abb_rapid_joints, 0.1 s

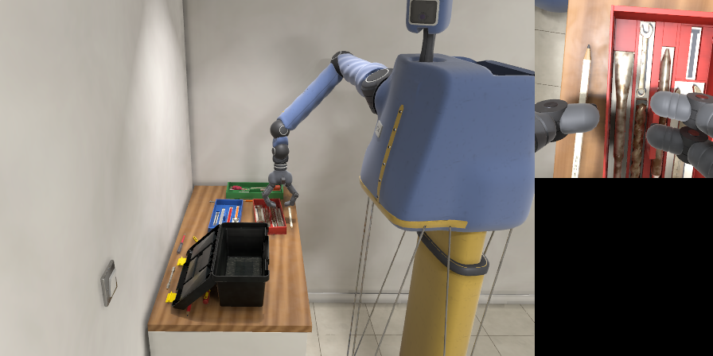R joints 60 96 -101 116 -47 -5 108, 361 -620 89, 1 18 -98, 100 -6 0, 40, tips 0 -32 158, 15 31 160, -15 31 160. Torso joints 904. Base. Camera 718 1294 1061, -14 -91 -39, -99 15 1
MoveAbsJ [60.0,96.1,-101.5,116.5,-47.3,-5.1,107.9], vmax, fine, tool0;
g_MoveTo 39.8;
Set_thumb [0.0,-31.6,158.2];
Set_index [15.2,30.7,159.8];
Set_middle [-15.2,30.7,159.8];
Set_torso [904.3];
Set_base [0.0,0.0,0.0];

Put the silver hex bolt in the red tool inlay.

MoveAbsJ [60.0,95.8,-101.1,116.0,-47.9,-4.7,106.2], vmax, fine, tool0;
g_MoveTo 36.2;
Set_thumb [0.0,-27.1,158.2];
Set_index [15.2,26.7,159.8];
Set_middle [-15.2,26.8,159.8];
